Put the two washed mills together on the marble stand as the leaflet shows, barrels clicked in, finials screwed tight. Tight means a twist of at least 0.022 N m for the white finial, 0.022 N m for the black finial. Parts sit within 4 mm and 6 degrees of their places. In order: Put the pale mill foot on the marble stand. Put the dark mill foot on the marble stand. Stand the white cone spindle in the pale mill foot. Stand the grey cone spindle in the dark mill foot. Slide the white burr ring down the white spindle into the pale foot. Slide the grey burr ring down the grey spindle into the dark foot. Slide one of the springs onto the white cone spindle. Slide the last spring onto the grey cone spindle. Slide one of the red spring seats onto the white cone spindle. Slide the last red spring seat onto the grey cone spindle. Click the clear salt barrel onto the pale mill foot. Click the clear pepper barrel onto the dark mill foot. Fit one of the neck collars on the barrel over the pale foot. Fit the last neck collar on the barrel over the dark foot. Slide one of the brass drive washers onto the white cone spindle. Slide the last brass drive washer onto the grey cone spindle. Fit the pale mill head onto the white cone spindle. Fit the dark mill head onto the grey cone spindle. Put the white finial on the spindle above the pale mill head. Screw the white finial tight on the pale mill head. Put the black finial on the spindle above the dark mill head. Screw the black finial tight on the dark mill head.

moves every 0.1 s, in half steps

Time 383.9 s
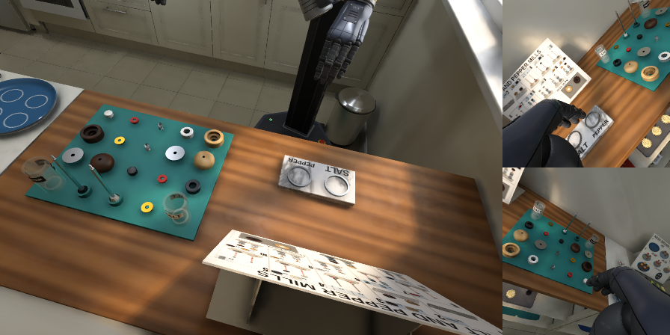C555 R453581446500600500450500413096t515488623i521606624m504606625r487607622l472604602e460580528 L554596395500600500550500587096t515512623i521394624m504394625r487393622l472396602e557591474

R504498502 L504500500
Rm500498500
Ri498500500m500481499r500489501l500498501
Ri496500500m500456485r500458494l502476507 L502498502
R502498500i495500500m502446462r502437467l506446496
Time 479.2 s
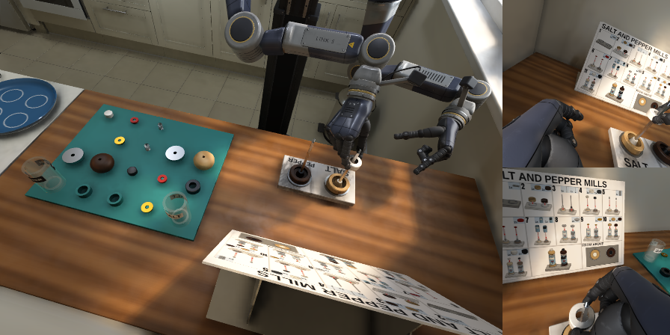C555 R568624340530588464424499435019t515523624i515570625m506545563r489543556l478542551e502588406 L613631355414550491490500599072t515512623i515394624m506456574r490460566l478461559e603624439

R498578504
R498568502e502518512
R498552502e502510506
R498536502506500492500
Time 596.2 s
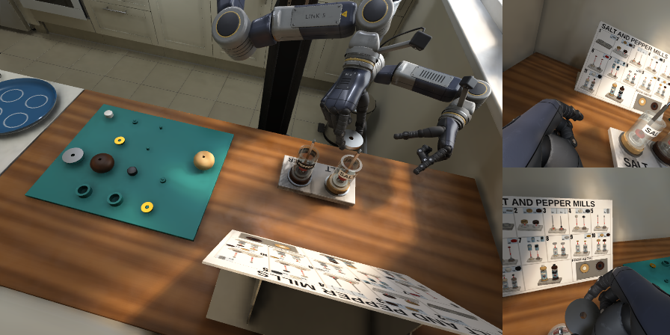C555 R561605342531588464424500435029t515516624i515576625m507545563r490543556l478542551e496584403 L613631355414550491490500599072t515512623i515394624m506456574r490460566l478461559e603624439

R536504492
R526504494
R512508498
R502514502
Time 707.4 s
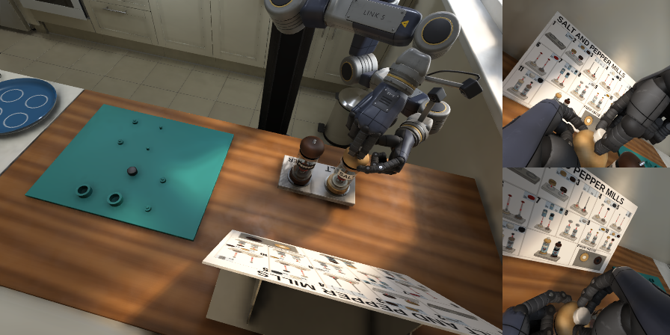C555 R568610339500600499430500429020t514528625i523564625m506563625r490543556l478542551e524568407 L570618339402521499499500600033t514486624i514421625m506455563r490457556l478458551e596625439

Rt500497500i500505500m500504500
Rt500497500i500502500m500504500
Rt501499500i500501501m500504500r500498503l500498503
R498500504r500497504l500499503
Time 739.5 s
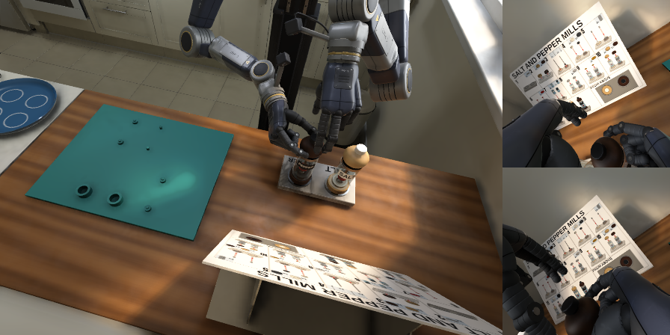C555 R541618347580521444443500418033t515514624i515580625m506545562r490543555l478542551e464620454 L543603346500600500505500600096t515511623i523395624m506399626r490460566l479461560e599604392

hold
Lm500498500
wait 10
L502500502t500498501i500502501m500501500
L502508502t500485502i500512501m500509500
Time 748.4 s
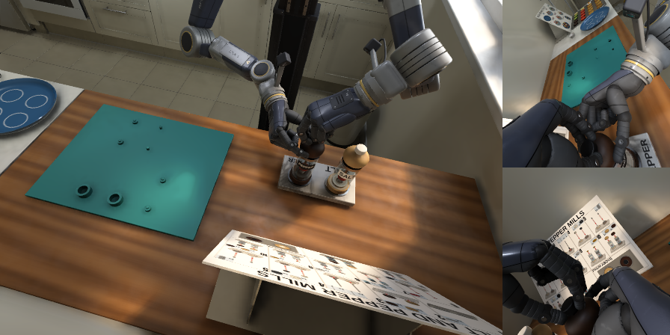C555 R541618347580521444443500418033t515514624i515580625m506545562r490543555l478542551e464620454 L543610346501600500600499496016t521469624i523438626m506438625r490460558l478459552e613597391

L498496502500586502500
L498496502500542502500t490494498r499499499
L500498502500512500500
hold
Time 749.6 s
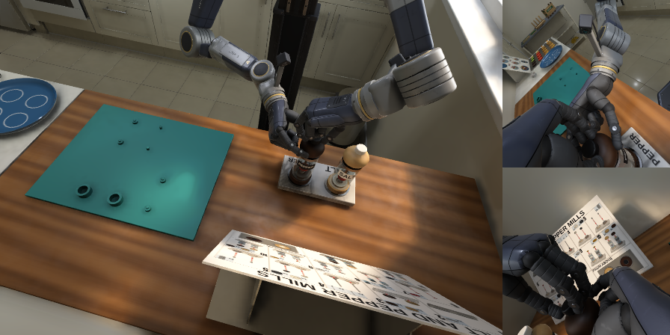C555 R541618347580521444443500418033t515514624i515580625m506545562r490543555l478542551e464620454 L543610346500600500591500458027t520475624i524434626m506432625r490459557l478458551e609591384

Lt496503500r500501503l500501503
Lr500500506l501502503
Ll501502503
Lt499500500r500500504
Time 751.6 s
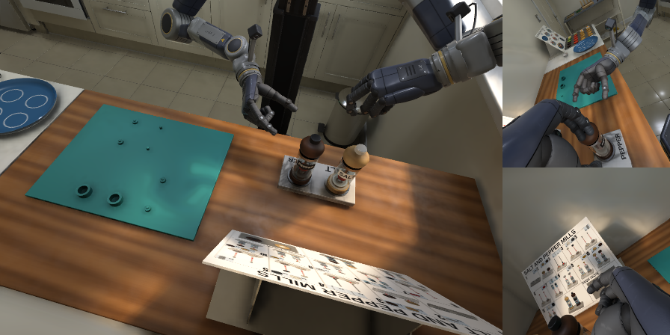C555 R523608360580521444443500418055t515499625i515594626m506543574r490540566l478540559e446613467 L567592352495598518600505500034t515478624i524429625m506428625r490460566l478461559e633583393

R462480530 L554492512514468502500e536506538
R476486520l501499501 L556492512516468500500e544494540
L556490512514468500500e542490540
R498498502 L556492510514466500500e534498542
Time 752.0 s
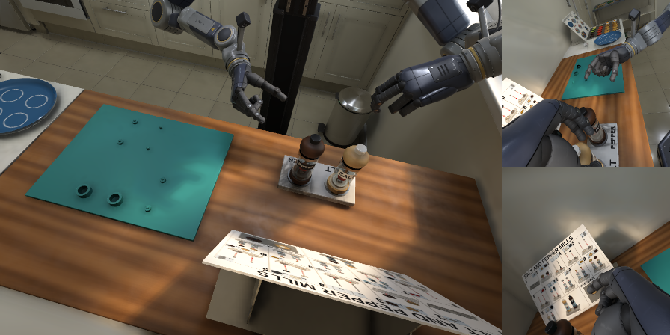C555 R517605364580521444443500418055t515499625i515594626m506543574r490540566l479539560e440609470 L579590354488596526597505525034t515478624i524429625m506428625r490460566l478461559e642583402

L554492510514466502500e526504540
L552492512514468502500
L550492512514470500500
L544494512512474500500
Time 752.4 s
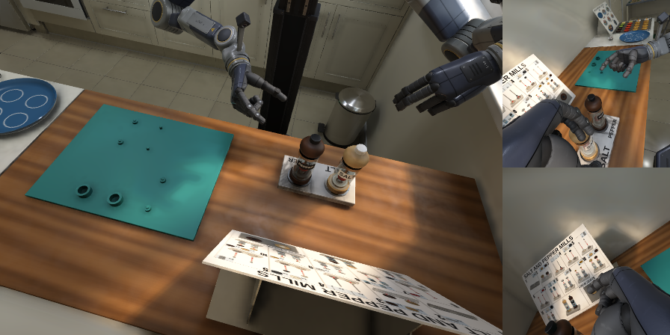C555 R517605364580521444443500418055t515499625i515594626m506543574r490540566l479539560e440609470 L590588357479592532587502549034t515478624i524429625m506428625r490460566l478461559e647584411

L534494510510480500500
L522496506506488500500
L510498504502494500500
L500498502
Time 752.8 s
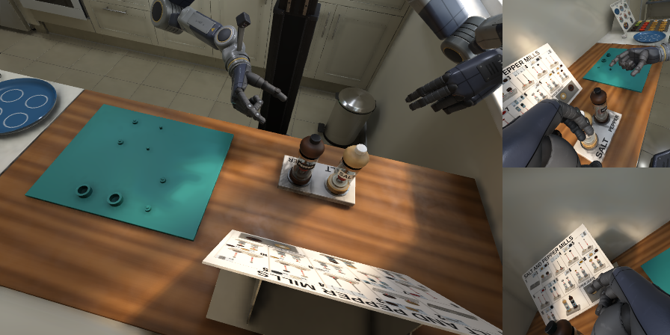C555 R517605364580521444443500418055t515499625i515594626m506543574r490540566l479539560e440609470 L596588358475591535582500558034t515478624i524429625m506428625r490460566l478461559e649585415

hold
hold
hold
hold
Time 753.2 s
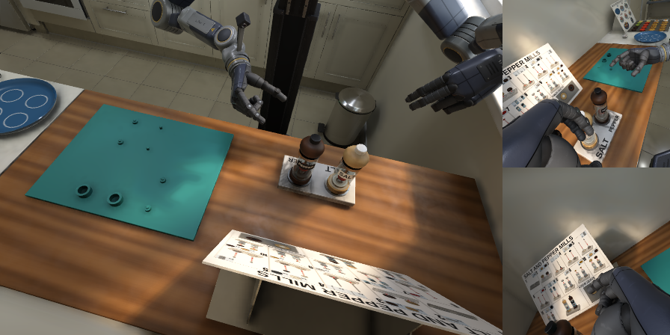C555 R517605364580521444443500418055t515499625i515594626m506543574r490540566l479539560e440609470 L595588358475591534582500558034t515478624i524429625m506428625r490460566l478461559e649584414

hold
hold
hold
hold
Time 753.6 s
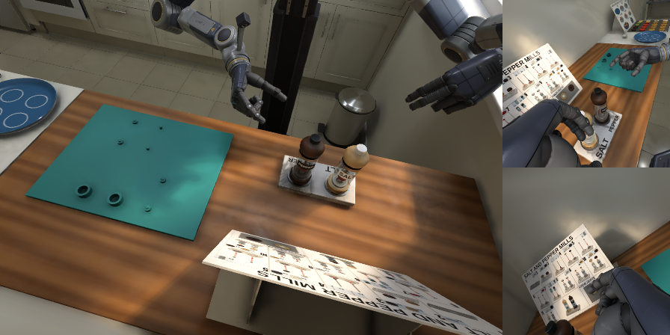C555 R517605364580521444443500418055t515499625i515594626m506543574r490540566l479539560e440609470 L595588358476591534582500558034t515478624i524429625m506428625r490460566l478461559e649584414

done
